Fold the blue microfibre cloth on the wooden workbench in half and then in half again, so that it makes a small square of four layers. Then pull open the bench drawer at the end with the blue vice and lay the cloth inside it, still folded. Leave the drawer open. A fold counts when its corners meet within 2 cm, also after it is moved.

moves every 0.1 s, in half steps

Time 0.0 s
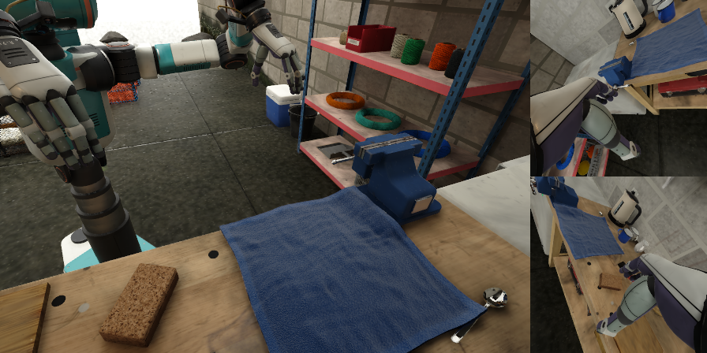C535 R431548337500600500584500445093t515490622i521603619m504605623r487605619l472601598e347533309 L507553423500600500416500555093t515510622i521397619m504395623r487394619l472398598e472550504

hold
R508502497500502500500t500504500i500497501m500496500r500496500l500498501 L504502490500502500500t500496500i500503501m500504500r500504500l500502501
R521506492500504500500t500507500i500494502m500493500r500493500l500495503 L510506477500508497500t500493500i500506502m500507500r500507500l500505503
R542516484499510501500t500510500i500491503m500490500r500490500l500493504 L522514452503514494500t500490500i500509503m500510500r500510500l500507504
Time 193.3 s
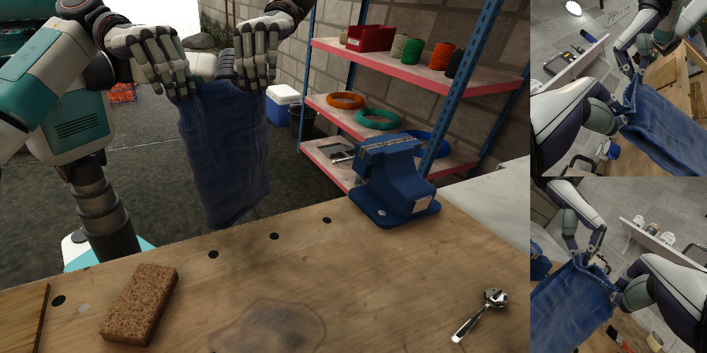C535 R469535357552577462562436455000t517539623i521554621m504551624r488548620l472550606e392555325 L494536367493585448551548572000t518460623i522446621m503453623r487453619l472450606e477555461

hold
R497498500
R498500496
hold
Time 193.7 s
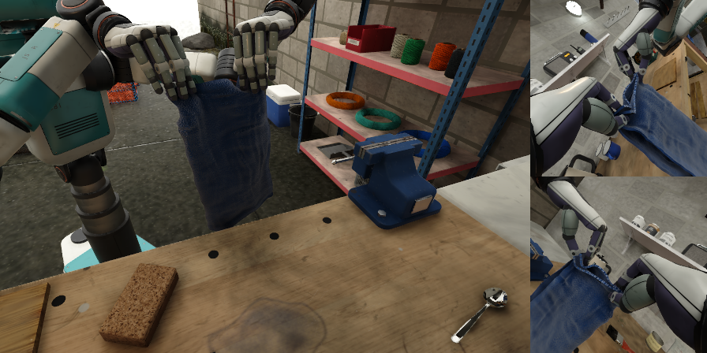C535 R469535357552577462562436455000t517539623i521554621m504551624r488548620l472550606e392555325 L494536367493585448551548572000t518460623i522446621m503453623r487453619l472450606e477555461

hold
hold
hold
R497498500 L502500504
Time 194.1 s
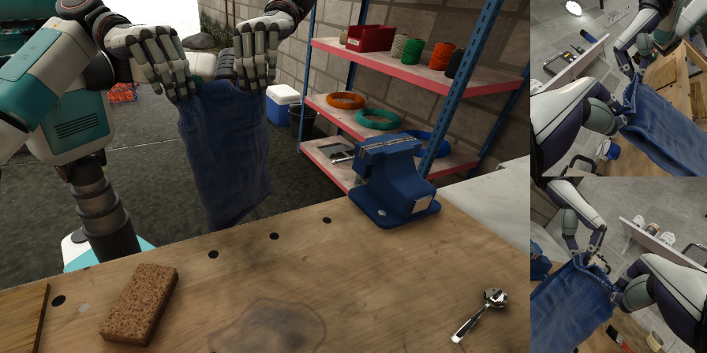C535 R469535357552577462562436455000t517539623i521554621m504551624r488548620l472550606e392555324 L494536367493585448551548572000t518460623i522446621m503453623r487453619l472450606e477555460

hold
hold
hold
hold
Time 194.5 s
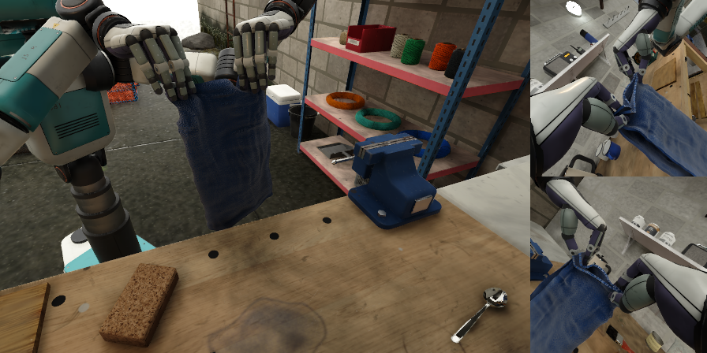C535 R469535357552577462562436455000t517539623i521554621m504551624r488548620l472550606e392555324 L494536367493585448551548572000t518460623i522446621m503453623r487453619l472450606e477555461

hold
hold
hold
hold
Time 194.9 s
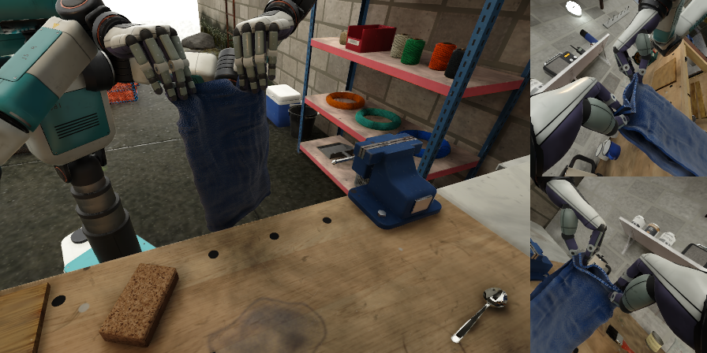C535 R469535357552577462562436455000t517539623i521554621m504551624r488548620l472550606e392555324 L494536367493585448551548572000t518460623i522446621m503453623r487453619l472450606e477555461

hold
hold
hold
hold
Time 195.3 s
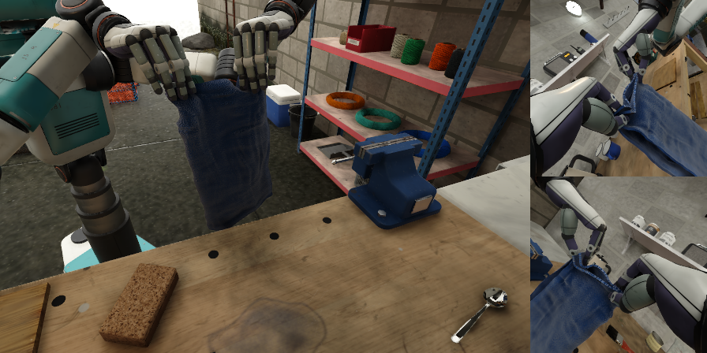C535 R469535357552577462562436455000t517539623i521554621m504551624r488548620l472550606e392555324 L494536367493585448551548572000t518460623i522446621m503453623r487453619l472450606e477555461

R499504489 L505508491499496499500
R504510477 L507518480497494500500
R508512464501502501500 L512526465494492500500
R513512455 L519526458493490499500
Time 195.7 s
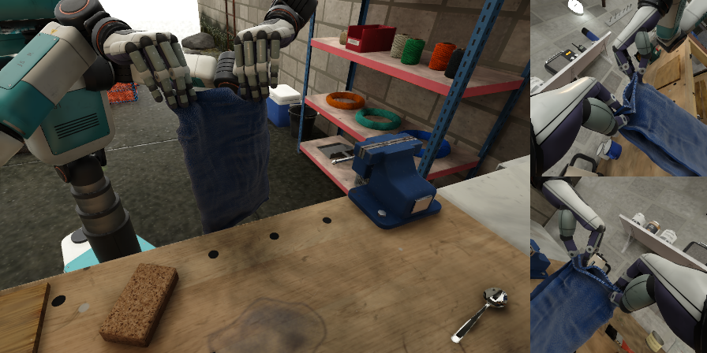C535 R470537353551577462562437454000t517539623i521554621m504551624r488548620l472550606e389557323 L495539363494584446549550572000t518460623i522446621m503453623r487453619l472450606e477557459

R524512452501502501500 L530522457492488500500e498506482
R530510452503504500500 L533516457492488500500
R530508454501504499500 L533514457492488500500
R528508450500504500500e488502492 L533512454493488499500
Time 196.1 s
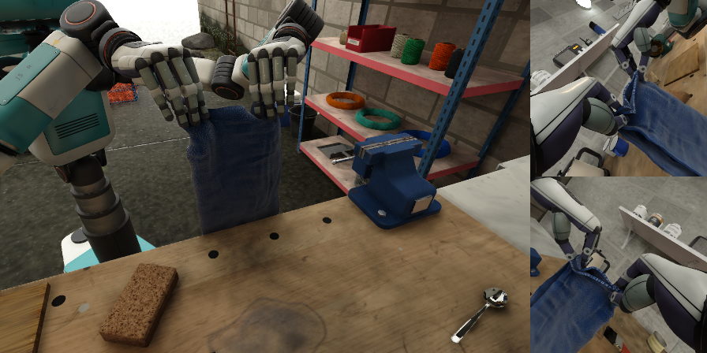C535 R477540343549578462562438452000t517539623i521554621m504551624r488548620l472550606e387560321 L501542353498580440543555572000t518460623i522446621m503452623r487453619l472450606e476558453

R526508448 L531512450493490499500
R523508448501504499500 L529512450492490500500
R521510446503504500500 L526516450492488500500
R520510448 L526516453493488499500
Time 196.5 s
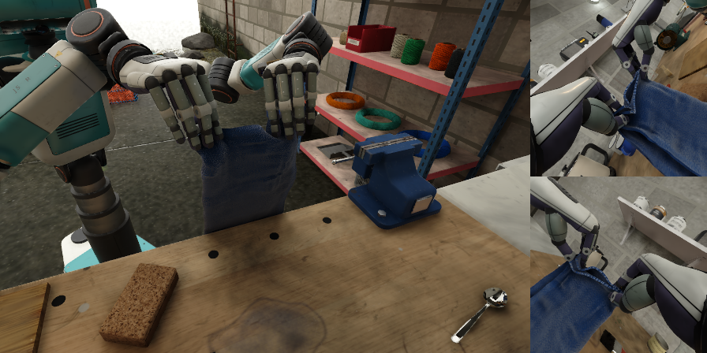C535 R483542332547579461562439450000t517539623i521554621m504551624r488548620l472550606e385560320 L507545342501576436538559571000t518460623i522446621m503452623r487453619l472450606e473558445

R516510455500502500500 L522512461494490500500
R511508467 L517508469496492499500
R505502483 L512506484
R500498492501502499500
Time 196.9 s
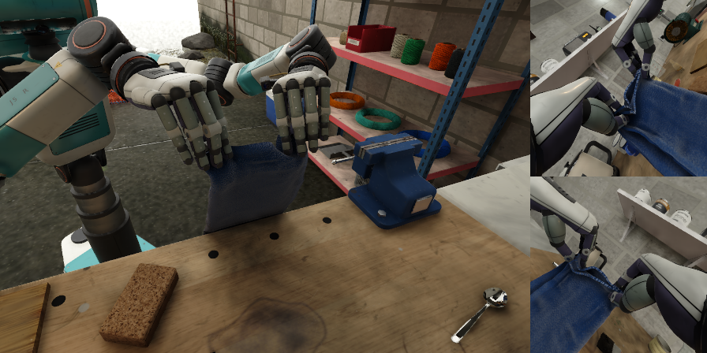C535 R486544325547579461562439450000t517539623i521554621m504551624r488548620l472550606e385561320 L510547335504575433535561571000t518460623i522446621m503452624r487453619l472450606e471557438

R497498497 L504500501500498500500
L503498503
hold
hold
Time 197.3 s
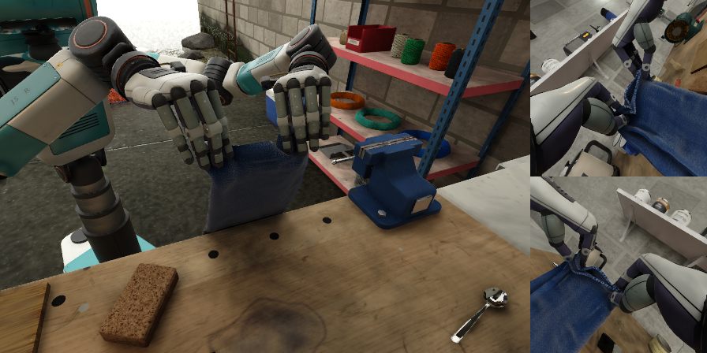C535 R486544325547579461561439449000t517539623i521554621m504551624r488548620l472550606e385562320 L510547335504574433534562571000t518460623i522446621m503452624r487453619l472450606e470556439

R496498496
hold
hold
hold
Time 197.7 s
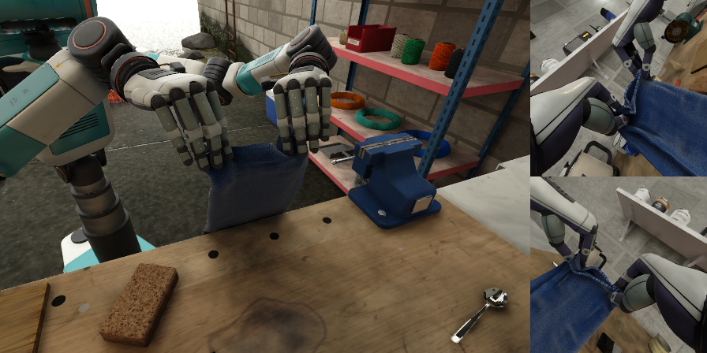C535 R486544324547579461561439449000t517539623i521554621m504551624r488548620l472550606e385562320 L510547334504574433534562571000t518460623i522446621m503452624r487453619l472450606e470556438

hold
R496496504 L503500508502496504500
R495496509499500499500 L501498514501494511500
R489494515 L498496517501490520500
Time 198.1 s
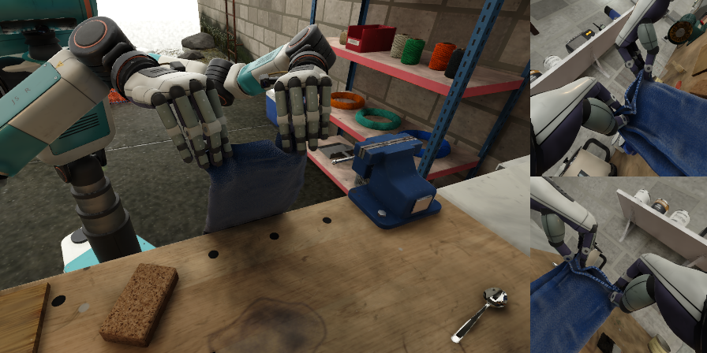C535 R485544326547579460561439450000t517539623i521554621m504551624r488548620l472550606e385562320 L510547336501575434529563572000t518460623i522446621m503452624r487453619l472450606e471557440

R485496519498502496500 L495496520504488525500
R484494521e497496497 L494494524506488529500
R484494523 L493492526505488534500
R484494524497500497500 L493494526505488534500e512508535
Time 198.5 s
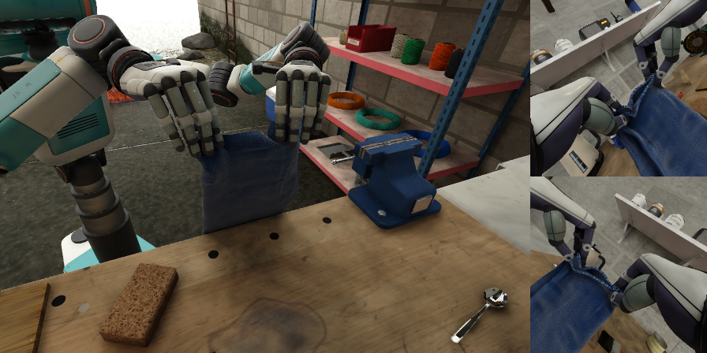C535 R482543330548578459559437450000t517539623i521554621m504551624r488548620l472550606e385561320 L507545340490576436511565575000t517460623i522446621m503452624r487453619l472450606e473560445

R487496523 L496498526505488534500
R487494523500502497500 L494494527505488534500
R486494525498502496500 L493494526505488534500
R486496525 L493496526505486534500
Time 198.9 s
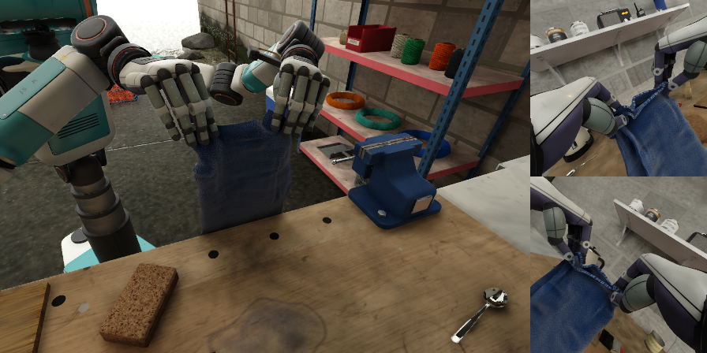C535 R480542336549576457558435451000t517539623i521554621m504551624r488548620l472550606e386561321 L505544346475573437485561578000t517460623i522446621m503452624r487453619l472450606e475562453

R486496525499500499500 L493496526505486534500
R486494525497502497500 L491494525505488534500
R486496522 L490494523505490534500
R486496522499500499500 L491496525505488534500
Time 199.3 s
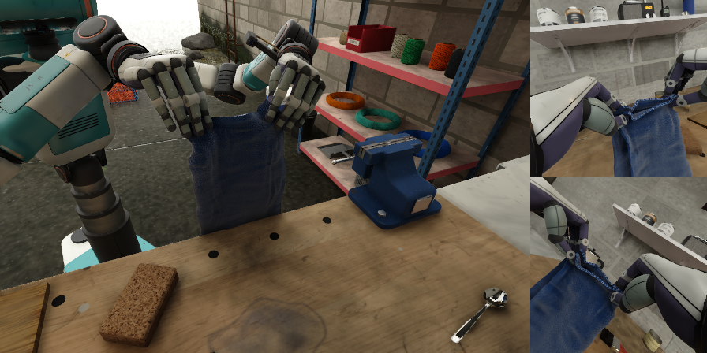C535 R477541341550574456556433451000t517539623i521554621m504551624r488548620l472550606e387561322 L503543352462568437464552577000t517460623i522446621m503452624r487453619l472450606e476564460

R487494523500500497500 L491496525505488534500
R486494525498502496500 L491494525505488534500e505498534
R486496525 L491494525505490534500e503496535
R487496526499500499500 L490494526504490531500
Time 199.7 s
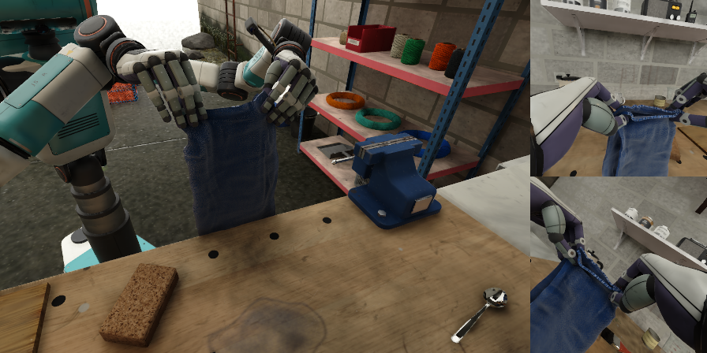C535 R475541346551573455554432451000t517539623i521554621m504551624r488548620l472550606e389561323 L501542356453560435447539575000t517460623i522446621m503452624r487453619l472450606e477565468

R487494523499500499500 L489496525504488531500
R488494522497502497500 L490496523504490531500
R488496522 L491494522504492531500
R491498519e506490503 L492496517503492524500
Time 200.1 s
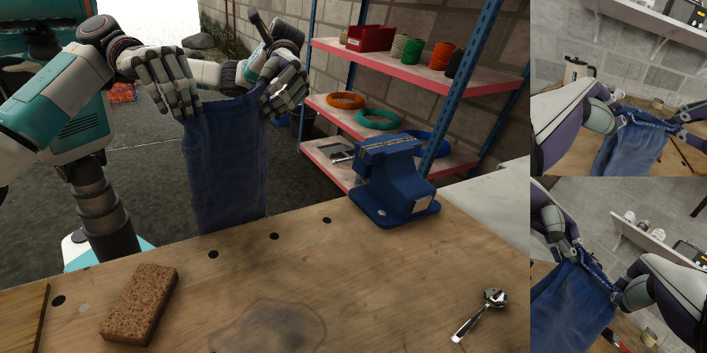C535 R472540351552572454553430452000t517539623i521554621m504551624r488548620l472550606e391560324 L499541362444549433433521571000t517460623i522446621m503452624r487453619l472450606e477565474

R492496512499500499500 L495498512502494513500
L495496506500498506500
R500500500 L499498501
L501500499
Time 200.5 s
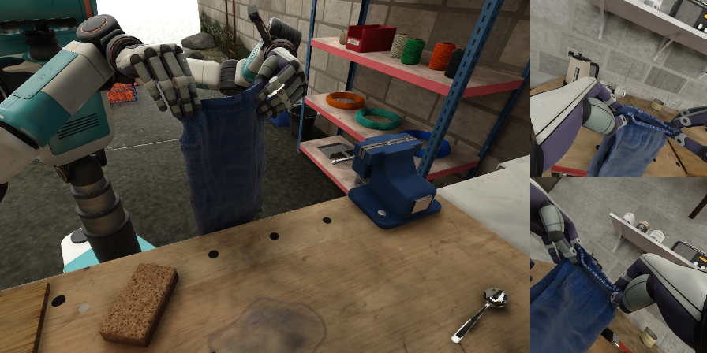C535 R472540352553571453553429452000t517539623i521554621m504551624r488548620l472550606e392559325 L498541363443546432431518570000t517460623i522446621m503452624r487453619l472450606e477565477

R497500500
hold
hold
hold
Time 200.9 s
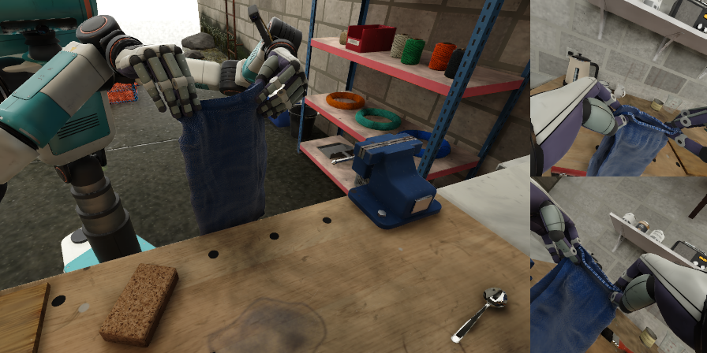C535 R472540352552571453553430452000t517539623i521554621m504551624r488548620l472550606e391559324 L498540363443546432431518570000t517460623i522446621m503452624r487453619l472450606e477565476

R500498503 L500498503
R502498504 L502498504
R500498503
hold
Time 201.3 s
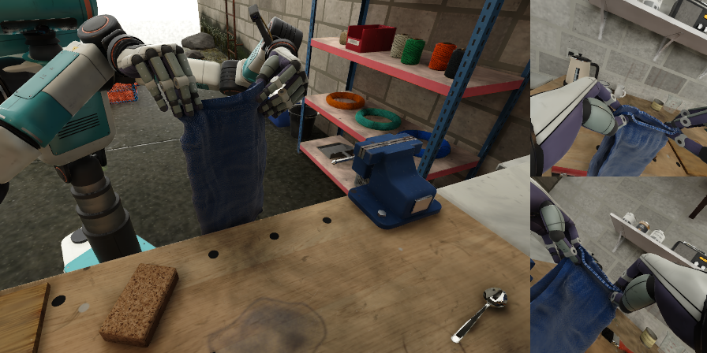C535 R472540352552571453553430452000t517539623i521554621m504551624r488548620l472550606e392559325 L498540363443546432431518570000t517460623i522446621m503452624r487453619l472450606e477565476

hold
hold
hold
hold
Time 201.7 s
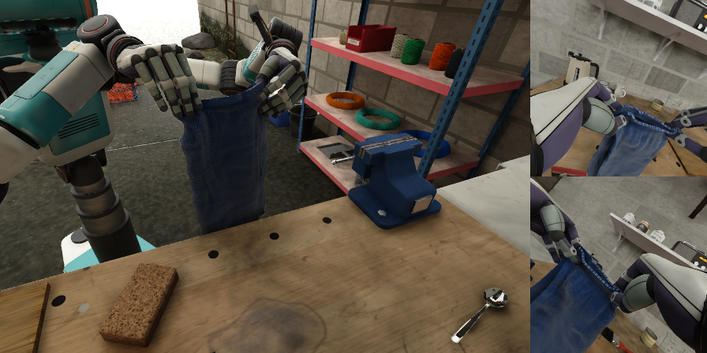C535 R472540352552571453553430452000t517539623i521554621m504551624r488548620l472550606e392559325 L498540363443546432431518570000t517460623i522446621m503452624r487453619l472450606e477565476

hold
hold
R501500496496500496500 L501498496
R502500489491500492500 L504498487
R504502477486500485500 L507500474
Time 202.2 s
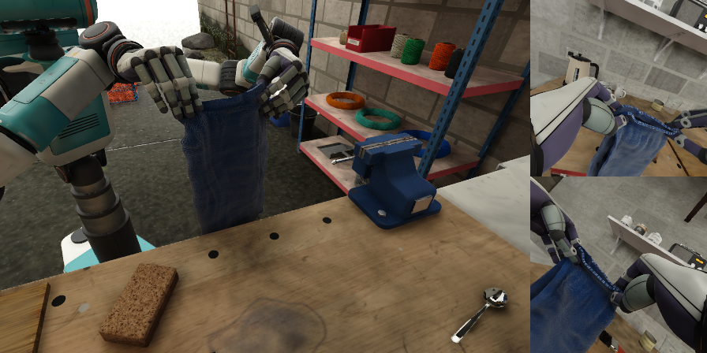C535 R473540350556566450549425456000t517539623i521554621m504551624r488548620l472550606e390560324 L499540361443546432431518570000t517460623i522446621m503452624r487453619l472450606e477565475

R508502470482500478500 L511500467
R511502467484500482500 L515500462
R512498465489500488500 L515498462
R519498458 L519498461
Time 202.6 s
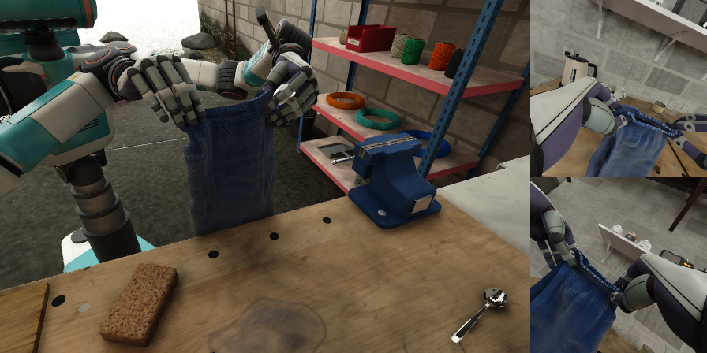C535 R476540342562554443540416464000t517540623i521555621m504552624r488548620l472550606e384564320 L502541352443546432431518570000t517460623i522446621m503452624r487453619l472450606e477564466

R526500453e481498488 L526502459
R526498453503498503500e485492489 L526500456
R522496452506498505500e488492492 L523500453
R520498451508500510500e490490493 L521504449
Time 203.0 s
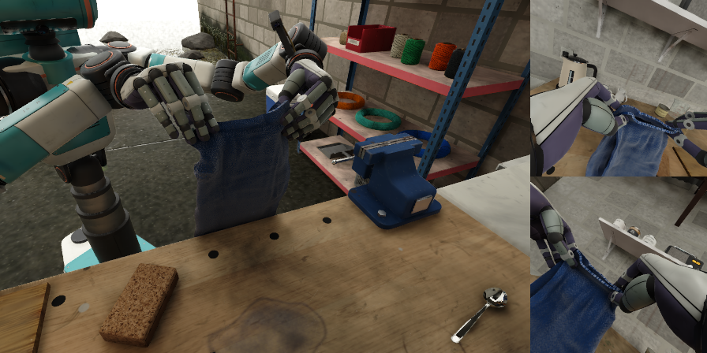C535 R482540331561558446543418461000t517539623i521555621m504552624r488548620l472550606e381563318 L508541342443546432431518570000t517460623i522446621m503452624r487453619l472450606e475560453

R520498451509500511500 L520502451
R515498457509500508500 L515502460
R511498467507500507500 L510500468
R505496483 L506500484
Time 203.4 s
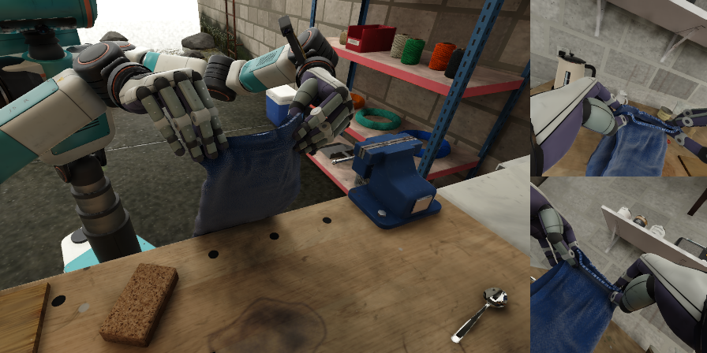C535 R485540323557565449548424457000t517539623i521555621m504552624r488548620l472550606e380561317 L511542333443546432431518570000t517460623i522446621m503452624r487453619l472450606e472555441

L503498497
hold
hold
hold
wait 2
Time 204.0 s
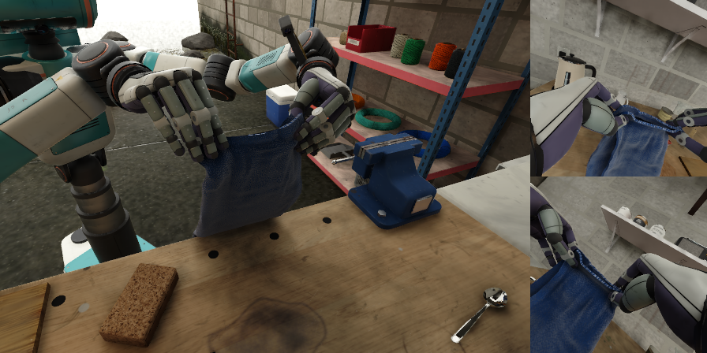C535 R485540323557565449548424457000t517539623i521555621m504552624r488548620l472550606e380561317 L511542333443546432431518570000t517460623i522446621m503452624r487453619l472450606e471554440

hold
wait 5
R492500515497504497500 L493498510500502503500
R485502529494506495500 L488500519500506506500
R480502544490508493500 L483500528499508507500
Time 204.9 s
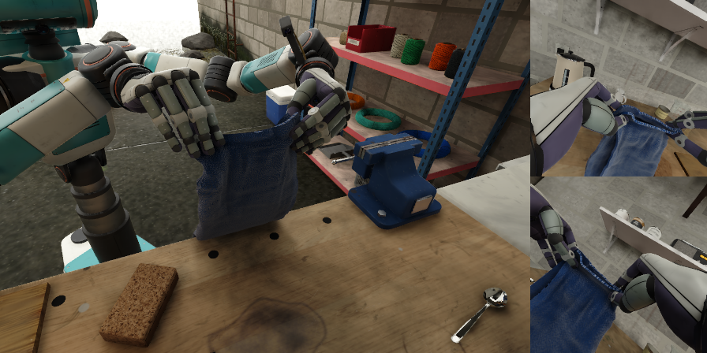C535 R483541325557562446545422457000t517539623i521555621m504552624r488548620l472550606e381562318 L510542335441545433432516572000t517460623i522446621m503452624r487453619l472450606e472556442

R473500551488512492500e519502512 L479498532499510507500
R474502552488512489500e522500514 L478500534499512510500
R476502548488512489500e523502516 L479500529499512510500
R474504549490512491500e526504518 L476500530499512510500
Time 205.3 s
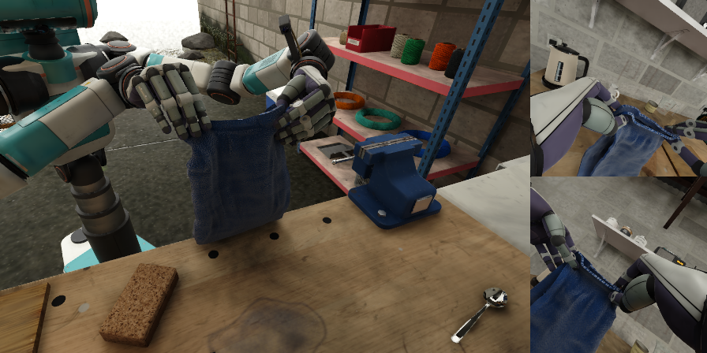C535 R477541338556552435534414462000t517540623i521555621m504552624r488548620l472550606e386563321 L504542343432540439438512577000t517460623i522446621m503452624r487453619l472450606e474560448

R473504551488512492500e529502521 L477500531499512510500
R476504554488512492500e532500524 L479500532499512510500
R477502552488512489500e535502529 L482502532499512510500
R479502551488514489500e536516532 L482500532499512510500
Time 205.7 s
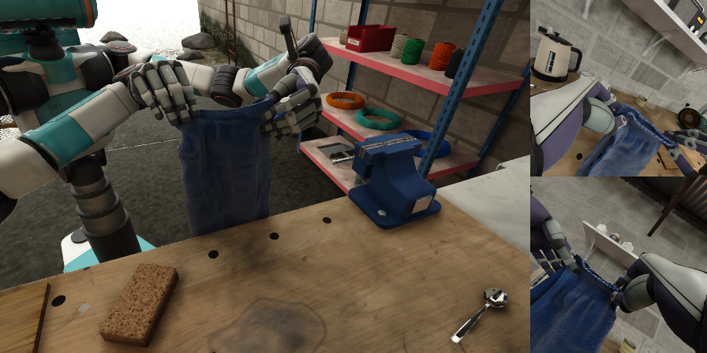C535 R472541349553541426524409467000t517540622i521555621m504552624r488548620l472550606e392563326 L500542350424534445444508583000t517460623i522447621m503452624r487453619l472450606e475564453

R478504548487514491500e534538536 L482500529499512510500
R483502536490508493500e524548533 L486500522499508507500
R487502523496504496500e514542526 L488500516500504503500
R485500519e510532522 L488498516
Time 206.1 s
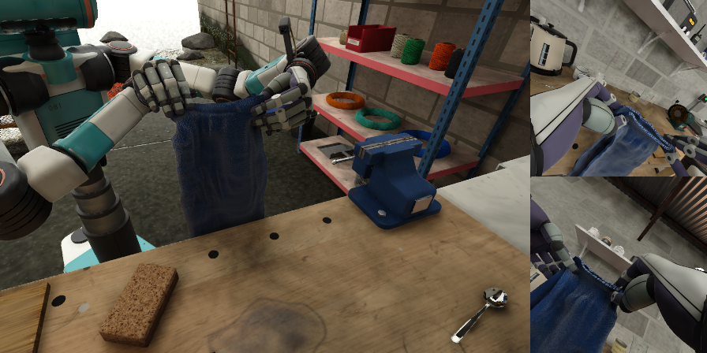C535 R468542356550535421519406471000t517540622i521555621m504552624r488548620l472550606e398572333 L496543355420531449448506585000t517460623i522447621m503452624r487453619l472450606e475567457

R488500522e510526519 L487498518
R490498520e510526519 L488498516e504504522
R490498518e510524519 L491498513e504500520
R492498512e505514512 L495498509
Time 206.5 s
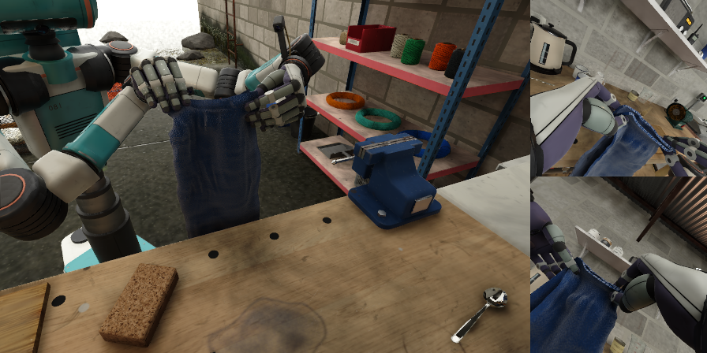C535 R466542360550535421519406471000t517540622i521555621m504552624r488548620l472550606e400578337 L494542358420531449448506585000t517460623i522447621m503452624r487453619l472450606e476568462

hold
hold
hold
L499498501
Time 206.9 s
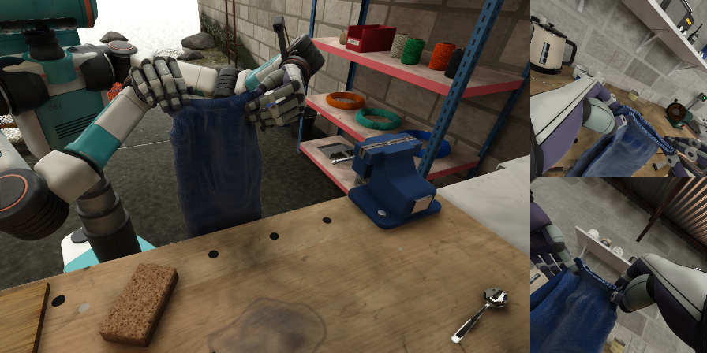C535 R466542360550535421518406471000t517540622i521555621m504552624r488548620l472550606e400578338 L494543359420531449448506585000t517460623i522447621m503452624r487453619l472450606e476568462

hold
hold
hold
hold
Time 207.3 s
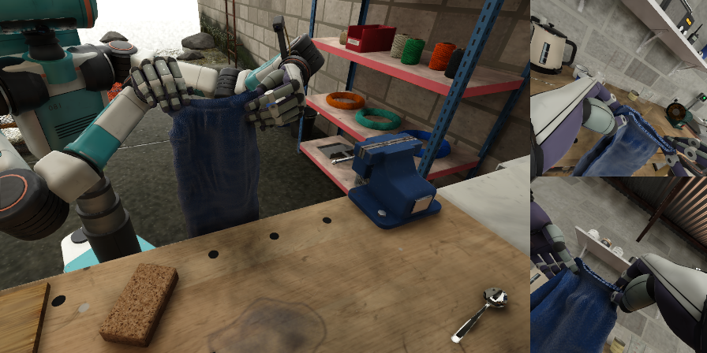C535 R466542360550535421519406471000t517540622i521555621m504552624r488548620l472550606e400578338 L494542359420531449448506585000t517460623i522447621m503452624r487453619l472450606e476568462

hold
hold
hold
hold
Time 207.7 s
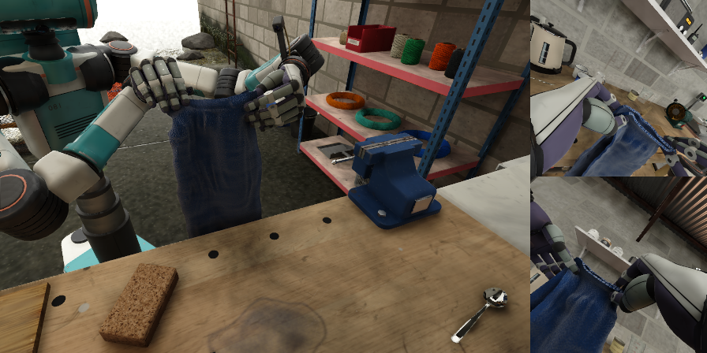C535 R466542360550534421518406471000t517540622i521555621m504552624r488548620l472550606e400578338 L494542359420531449448506585000t517460623i522447621m503452624r487453619l472450606e476568462

hold
R500500500 L501500501
R499500501500500500500
R499498501
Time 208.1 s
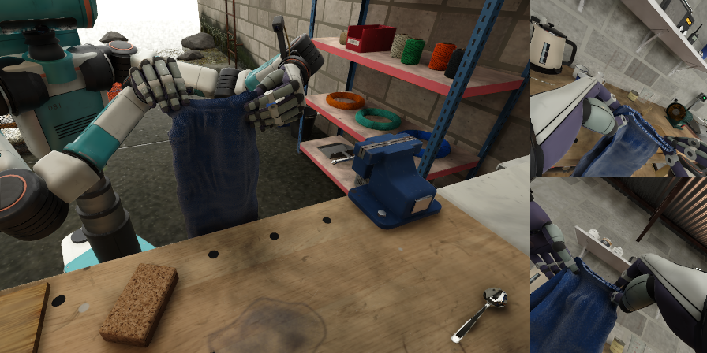C535 R466542360550535421519406471000t517540622i521555621m504552624r488548620l472550606e400578338 L494543359420531449448506585000t517460623i522447621m503452624r487453619l472450606e476568462

hold
hold
hold
L499498499
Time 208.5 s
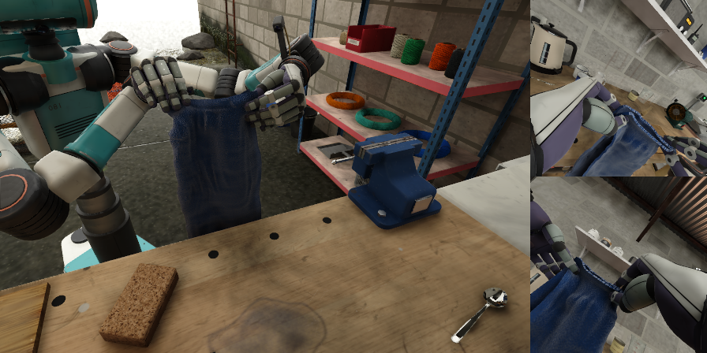C535 R466542360550535421519406471000t517540622i521555621m504552624r488548620l472550606e400578338 L494543359420531449448506585000t517460623i522447621m503452624r487453619l472450606e476568462

hold
hold
hold
hold
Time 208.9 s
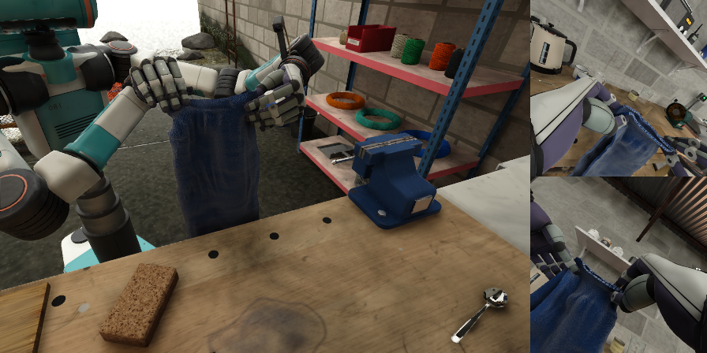C535 R466542360550535421519406471000t517540622i521555621m504552624r488548620l472550606e400578338 L494543358420531449448506585000t517460623i522447621m503452624r487453619l472450606e476568462

hold
hold
hold
hold
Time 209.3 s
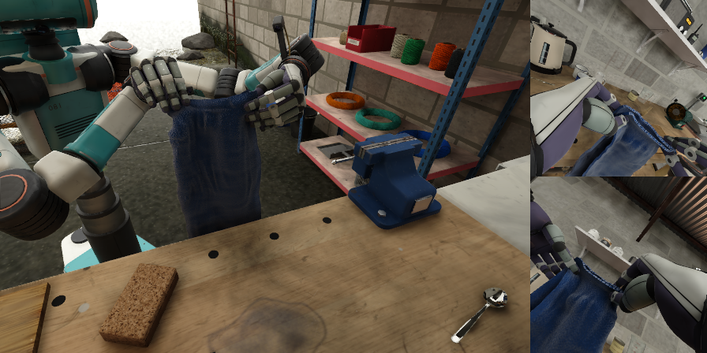C535 R466542360550535421519406471000t517540622i521555621m504552624r488548620l472550606e400578338 L494542358420531449448506585000t517460623i522447621m503452624r487453619l472450606e476568462

hold
hold
hold
hold
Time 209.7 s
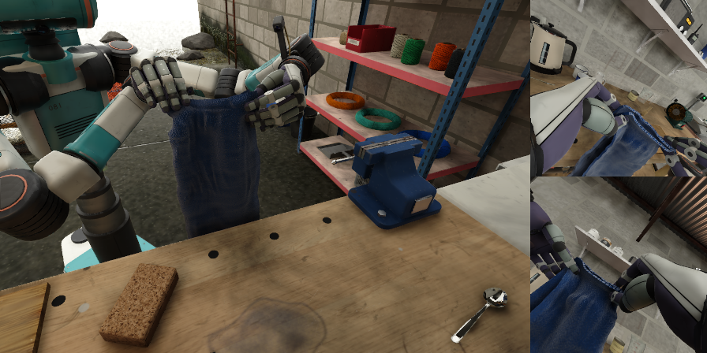C535 R466542360550535421519406471000t517540622i521555621m504552624r488548620l472550606e400578338 L494543358420531449448506585000t517460623i522447621m503452624r487453619l472450606e476568462

hold
hold
L499498501
L500500497
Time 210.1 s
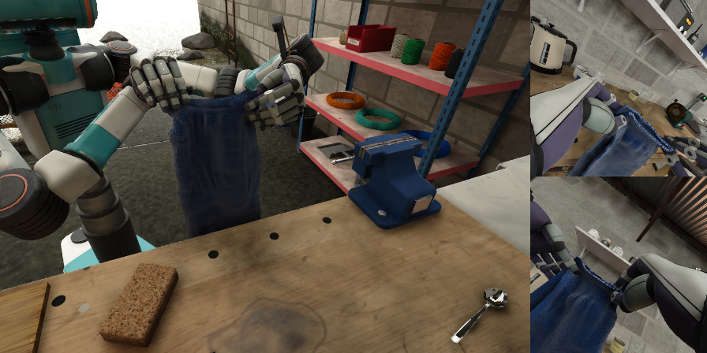C535 R466542360550535421519406471000t517540622i521555621m504552624r488548620l472550606e400578338 L494542359420531449448506585000t517460623i522447621m503452624r487453619l472450606e476568463

hold
hold
R500498492 L501498490
R502500480e488518495 L503498479
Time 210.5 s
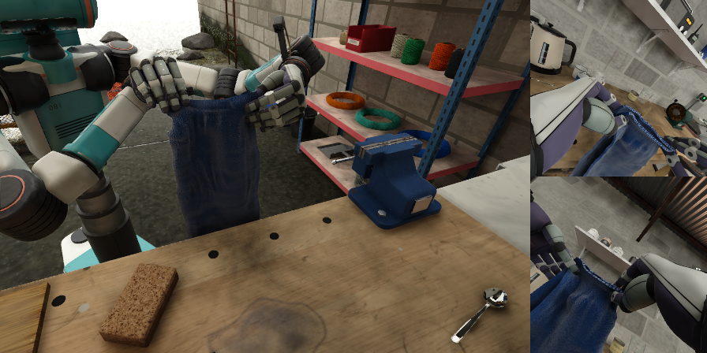C535 R466542358550535420519406471000t517540622i521555621m504552624r488548620l472550606e400578337 L494542357420531449448506585000t517460623i522447621m503452624r487453619l472450606e476568461

R503500473e486530498 L504500474
R507498474e487532502 L509500475
R515498481e492530509 L516498482500496500500
R521500486e499516510 L522498488500494500500
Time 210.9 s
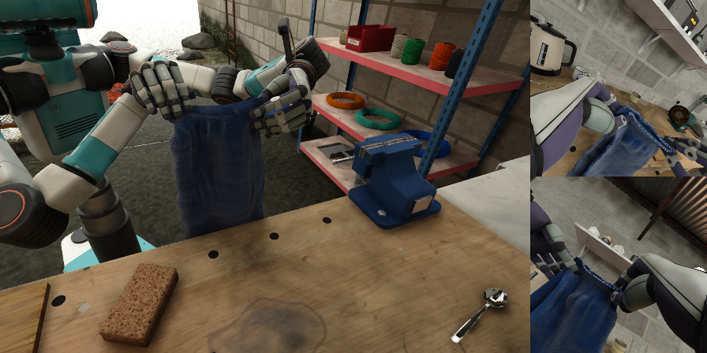C535 R469542353550535421519406470000t517540622i521555621m504552624r488548620l472550606e397585338 L497543352420531448447506584000t517460623i522447621m503452624r487453619l472450606e475566455

R526498492 L528498496500492500500
R529498494 L528500499500492500500
R528498496 L528500499500492500500
R528500496 L530498497500492500500
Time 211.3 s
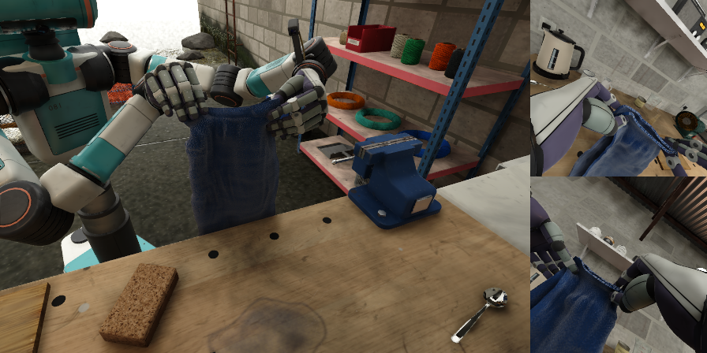C535 R475542351550535420519406471000t517540622i521555621m504552624r488548620l472550606e399585339 L503543351423531444443506582000t517460623i522447621m503452624r487453619l472450606e475564453

R528500496 L530498497500492500500
R528498496 L528498499500492500500
R525498496 L525498499500494500500
R522498496 L523498499500494500500
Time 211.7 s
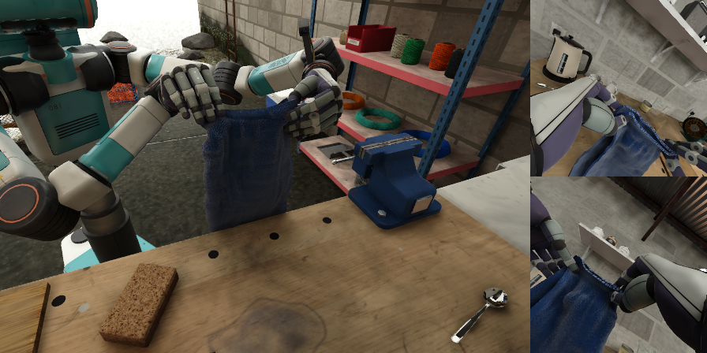C535 R482542350550535420519406471000t517540622i521555621m504552624r488548620l472550606e401585341 L510543350427531439438506578000t517460623i522447621m503452624r487453619l472450606e475561451

R513498498 L511498499
L501496501
R497496503
R499498501
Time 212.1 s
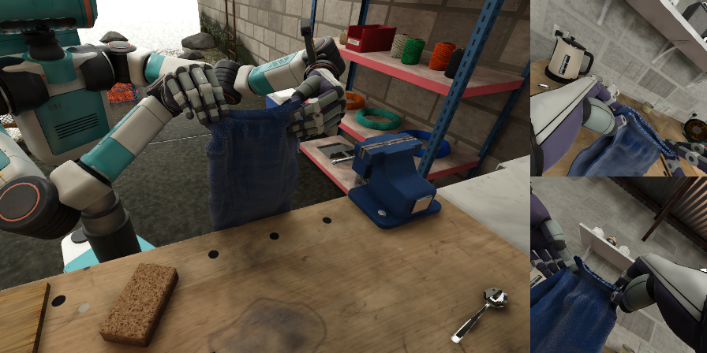C535 R483542350550535421519406471000t517540622i521555621m504552624r488548620l472550606e401584342 L511543350427531439437506578000t517460623i522447621m503452624r487453619l472450606e474560450

hold
hold
hold
hold
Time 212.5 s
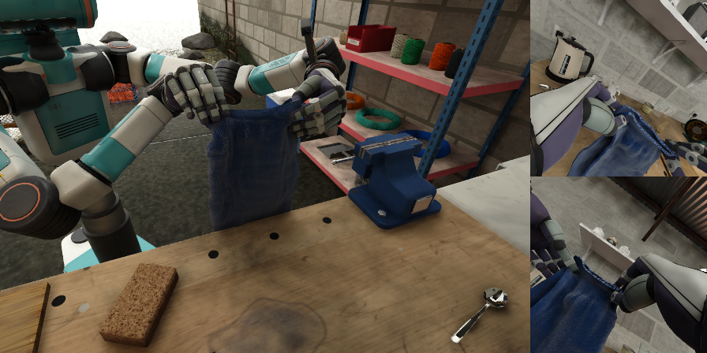C535 R483542350550535421519406471000t517540622i521555621m504552624r488548620l472550606e401584342 L511543350427531438437506577000t517460623i522447621m503452624r487453619l472450606e475560450

hold
hold
hold
hold
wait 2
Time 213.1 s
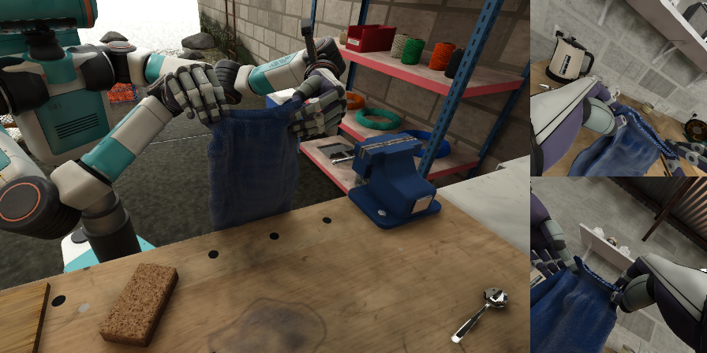C535 R483542350550535421519406471000t517540622i521555621m504552624r488548620l472550606e401584342 L511543350427531438437506577000t517460623i522447621m503452624r487453619l472450606e475560450

R503498503 L504500498500496503500
R510500504 L508500497502492504500
R516500506e510490507 L515502498503488506500
R519500509 L520502496502484507500
